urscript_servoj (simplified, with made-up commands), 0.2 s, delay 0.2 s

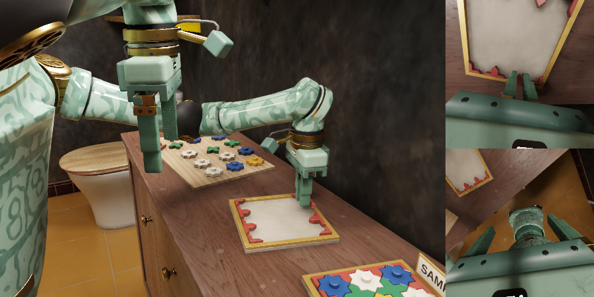R joints 136 13 -89 105 -96 110 -123, 412 3 1000, 0 0 -100, 0 -100 0, 110. L joints 81 25 -48 70 108 -137 94, 650 231 793, 0 0 -100, -19 98 0, 13. Torso joints 166. Base. Camera 515 -450 1169, -4 93 -36, 100 4 -3
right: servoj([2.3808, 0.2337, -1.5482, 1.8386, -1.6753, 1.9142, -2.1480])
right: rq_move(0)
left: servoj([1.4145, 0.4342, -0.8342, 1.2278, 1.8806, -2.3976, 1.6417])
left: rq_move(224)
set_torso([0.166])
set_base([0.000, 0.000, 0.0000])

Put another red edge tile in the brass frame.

left: servoj([1.4112, 0.4328, -0.8315, 1.2231, 1.8718, -2.3918, 1.6239])
left: rq_move(254)
set_base([0.000, 0.000, 0.0003])
